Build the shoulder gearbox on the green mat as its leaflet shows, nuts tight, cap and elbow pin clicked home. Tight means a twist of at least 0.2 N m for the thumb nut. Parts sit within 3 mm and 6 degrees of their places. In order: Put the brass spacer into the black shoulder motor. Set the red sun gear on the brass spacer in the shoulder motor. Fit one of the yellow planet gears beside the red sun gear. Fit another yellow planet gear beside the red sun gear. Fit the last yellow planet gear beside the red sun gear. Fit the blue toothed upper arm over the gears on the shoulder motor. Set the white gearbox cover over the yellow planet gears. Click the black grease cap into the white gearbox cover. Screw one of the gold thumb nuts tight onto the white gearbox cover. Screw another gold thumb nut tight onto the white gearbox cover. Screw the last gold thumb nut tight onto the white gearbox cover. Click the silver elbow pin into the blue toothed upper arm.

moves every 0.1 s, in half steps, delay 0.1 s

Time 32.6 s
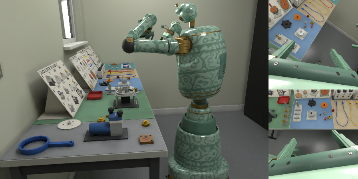C517 R553538696433574492477489597110e629533749 L515529647479575563592493540110e491526562

hold
R501492499 L501492499e503484492
R503478497e506476497 L503478497e508462482
R503462497501500501500e512460495 L503462497501500501500e512444478
R504450499e510454493 L503450497e516436479
R503450500e509454492 L503450497e515440484
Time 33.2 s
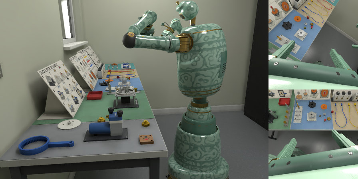C517 R553532696432573493477488597110e630528749 L516523646478575563592493540110e493518559

R500454500e509454492 L500454500e513446488
R499458499e510454493 L499456501e512450489
R500464500e510458493 L500464500e512454489
R499478501e512470495 L500478500e509466489
R499492501499500499500 L499492501e506482495
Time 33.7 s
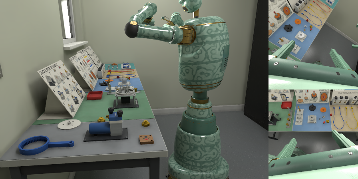C517 R553521696432573493477488597110e633515747 L516512646478575563592493540110e496503555

hold
R500500500500500500500
L500496500500500500500
L501496499
B500500501
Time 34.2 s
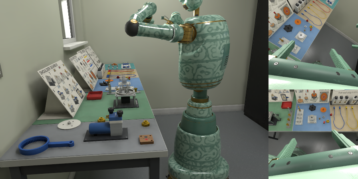C517 R553521696433574492477489597110e634513746 L515511647479575563592493540110e497501554

B501501507
B502503517
B502506527
B503508537
B504509546
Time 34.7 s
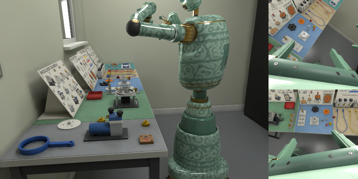C517 R546520691433574488471489595110e626513746 L511511639475575561589493545110e499501547

B505510554
B505512562
B506513568
B506514573
B506515576
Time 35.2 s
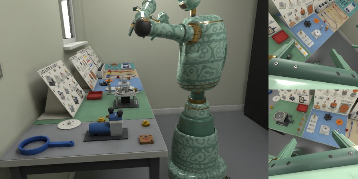C517 R523520668438574473450489586110e591513741 L502511610461575554576493564110e509501519

B506516578
B507516579
B507515578
B506515575
B506514571
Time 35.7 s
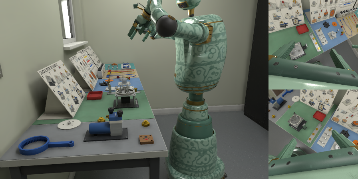C517 R503521631449574456427489567110e546513721 L500511569447575540554493584110e534501485

B505513565
B505512559
B505510552
B504508543
B503507533
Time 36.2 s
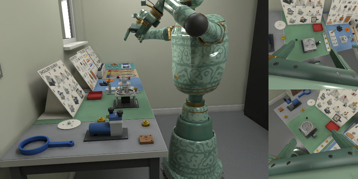C517 R496520600460574446413489549110e516513696 L507511539439575527533493594110e560501464

B502505523
B501503513
hold
hold
hold
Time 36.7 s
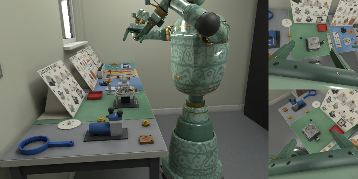C517 R495520592463574443411489543110e508513686 L510511531438575523527493596110e570501459

hold
hold
hold
R504500499500498500500
R507500496499494499500
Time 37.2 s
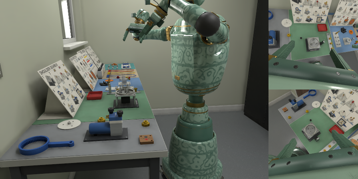C517 R495520592463574443411489543110e508513686 L510511532438575523527493596110e570501459

R513502491497488497500
R519502488496484493500
R525502485495480491500e503506503
R529500481492476491500e504506504
R535496479488472490500e505512506
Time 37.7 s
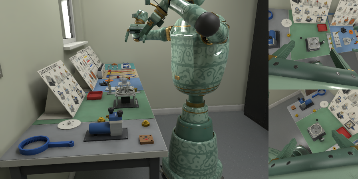C517 R500521588476573436405495530110e508515686 L510511532438575523527493596110e570501459

R540492476483470488500e505514506
R543486476479470487500e507518510
R545476475474468484500e507520507
R545466475467468482500e510522510
R542454477461472482500e511524509
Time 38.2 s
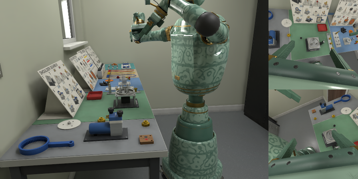C517 R511517581505560420400510501110e509519688 L510511532438575523527493596110e570501459

R533442480457476480500e510524507
R522430485450480478500e512524510
R505420490446488477500e514526512
R486412497443498474500e515526510
R464410506443508471500e517526512
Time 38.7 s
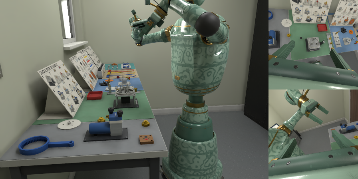C517 R516498577528516405405522476110e512525690 L510511532438575523527493596110e570501459

R439412513443518468500e518526513
R411420522446528468500e518526511
R388438533452536466500e518526511
R370462542459546462500e519526512
R355490550469552458500e522526515
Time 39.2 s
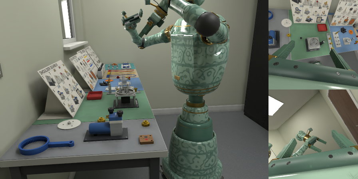C517 R490477585495461408410542487110e518532694 L510511532438575523527493596110e570501459

R349520558480556455500
R351552566492558453500e522522512
R359582569502556449500e521522511
R374612571513552447500e521518511
R396634573522546444500e522516512
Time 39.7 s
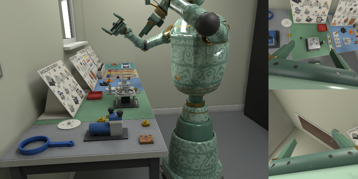C517 R454491601440469426435574521110e523536697 L510511532438575523527493596110e570501459

R421652574529540443500e522514512
R442666576535534440500e522512512
R465672582538526438500e522510512
R485678593538522435500e522504515
R503678609536522433500e523502516
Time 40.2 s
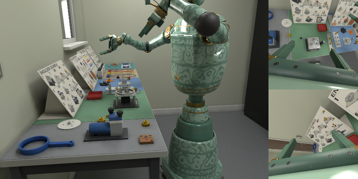C517 R438539625420535451499580560110e530540702 L510511532438575523527493596110e570501459

R518674631532522429500e526504516
R536666650529526426500e528500518
R551650663527530429500e528496518
R561628668522534433500e526494516
R569604662516534438500e522492515
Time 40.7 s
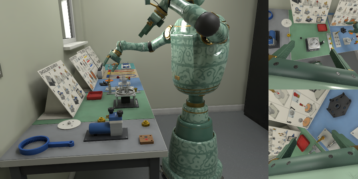C517 R446579661449584479553550568110e537540706 L510511532438575523527493596110e570501459

R573580645515532445500e519490515
R571558626514530454500e514490512
R564540607511526462500e512488510
R559528587508522468500e510492507
R551520570507518475500e508494506
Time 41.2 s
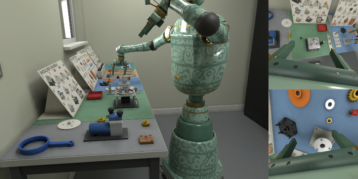C517 R465596695487599497584513553110e543537710 L510511532438575523527493596110e570501459

R539512551505514482500e507494504
R527506535505510487500e503496503
R515504519503504492500
hold
hold
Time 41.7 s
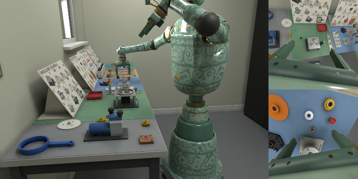C517 R472599705500600500589500545110e544536711 L510511532438575523527493596110e570501459

hold
hold
R500502500500502500460
R499522499500502500460
R496542498499500501460
R497548497499500501466
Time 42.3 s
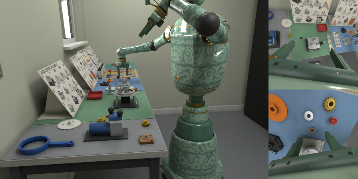C517 R472603705500600500590500545055e544538710 L510511532438575523527493596110e570501459

R500544497
R501538499
R500530500
R500516500
hold
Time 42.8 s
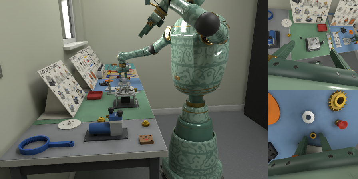C517 R472613705500600499590500544036e543545706 L510511532438575523527493596110e570501459

hold
R501500501500500500464
hold
hold
R501498499
hold
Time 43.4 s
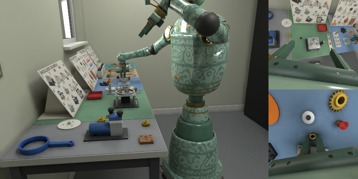C517 R472613705500600499590500544016e543546706 L510511532438575523527493596110e570501459

hold
hold
R499472493500492500500
R498442483500484500500
R497416465500468500500
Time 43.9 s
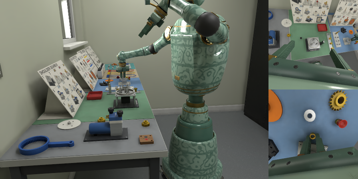C517 R471609703500600499588501548016e543544707 L510511532438575523527493596110e570501459

R495400445500452500500
R498406422499444499500
R502424402499442499500
R505442388499446499500
R510458379497452500500
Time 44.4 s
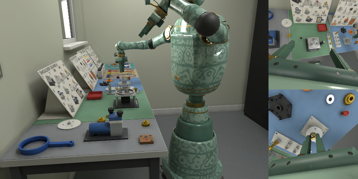C517 R471587683500600501557500582016e540534709 L510511532438575523527493596110e570501459

R510470373497454500500e458536460
R512476372499456499500e451540450
R512480372500456500500e445534444
R513482373499454501500e444528437
R514482372497452500500
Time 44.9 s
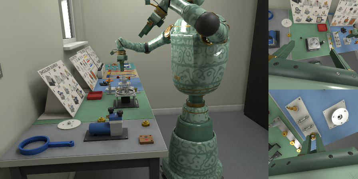C517 R474580649500600500517500599016e527542698 L510511532438575523527493596110e570501459

R514482375499452501500
R514484375499452501500
R514484375500452500500
R514482375500452500500e444484413
R516482376499454501500e449480410
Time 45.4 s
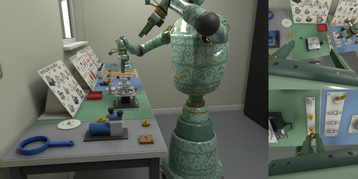C517 R477576614500600501471499596016e511545677 L510511532438575523527493596110e570501459

R516484376497458500500e458480405
R516486376497462500500e467484397
R514490375499462501500e480494388
R516496376499458501500e491498385
R514508383497448500500e504506390
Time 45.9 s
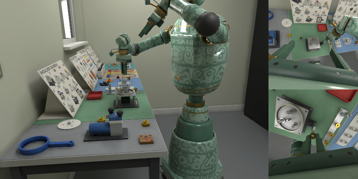C517 R481573576500600501432499574016e499539642 L510511531438575523527493596110e570501459

R511522394497444500500
R506528421497456500500
R503528448499472501500
R502520476499488501500
hold
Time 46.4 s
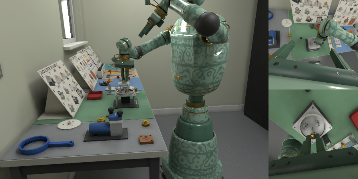C517 R482579557500600500411499546016e503544623 L510511531438575523527493596110e570501459

R500502503
hold
hold
R501504501
R501508504499500499500
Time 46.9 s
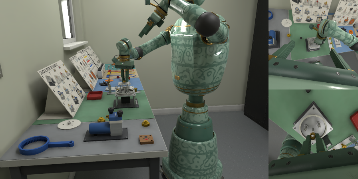C517 R482579557500600500411500546016e504544623 L510511531438575523527493596110e570501459

R501510504
R500508503
R501508501
R503510503
R503510503
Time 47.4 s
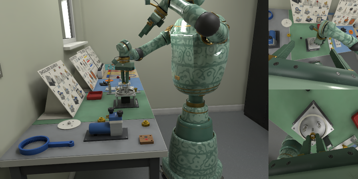C517 R482582558500600499411501546016e504546624 L510511531438575523527493596110e570501459

R500508503499500499500
R501508501
R501510501
R501510501
R501510501
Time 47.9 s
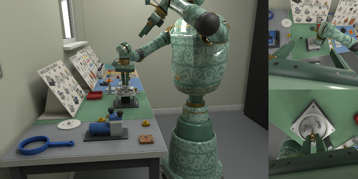C517 R482585559501600499411502546016e506549624 L510511531438575523527493596110e570501459

R500510500
R501508499
R501508499
R501510501
R501510501
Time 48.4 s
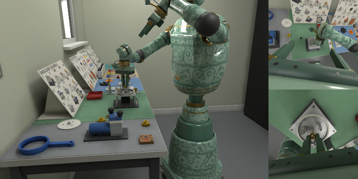C517 R482588558501600499411501546016e506550624 L510511531438575523527493596110e570501459

R501510501
R500510500
R500510500
R501510501e509512497
R501510501
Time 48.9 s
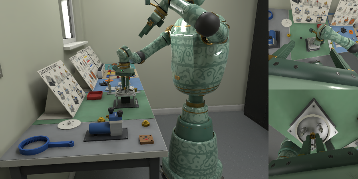C517 R482591558501600499411501546016e508552624 L510511531438575523527493596110e570501459

R501510501
R501510501
R501510501
R503510500
R503510500
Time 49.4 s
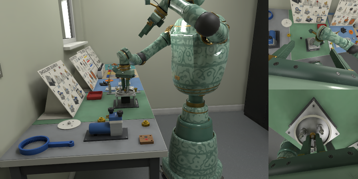C517 R482594558501600499411501546016e509554624 L510511531438575523527493596110e570501459

R501510501
R501510501
R501508501
R501504501
hold
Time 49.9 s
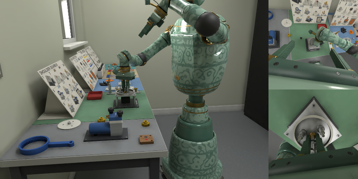C517 R482596558501600499411501546016e510556624 L510511531438575523527493596110e570501459

R501500501500498500500
hold
hold
R501500501500500500510
R501500501500500500505
hold
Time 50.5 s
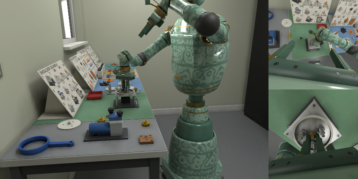C517 R482596558501600499411501546024e510556624 L510511531438575523527493596110e570501459

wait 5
R501498499
hold
hold
hold
R500474500
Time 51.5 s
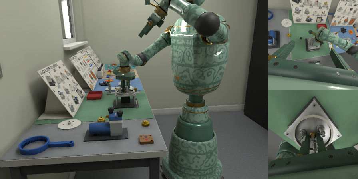C517 R482596558501600499411501546021e510556624 L510511532438575523527493596110e570501459

R500448500
R500434503
R500434511500504500515
R493446542497514503500
R490460577494526505500
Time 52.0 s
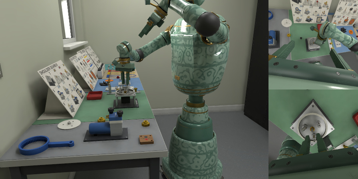C517 R482582560500600498412501548034e505549625 L510511531438575523527493596110e570501459

R486474606491534508500
R483484620491538508500e501502625
R484490624494536508500e514504624
R486494625497530508500e523500621
R484498627496528507500e534498619
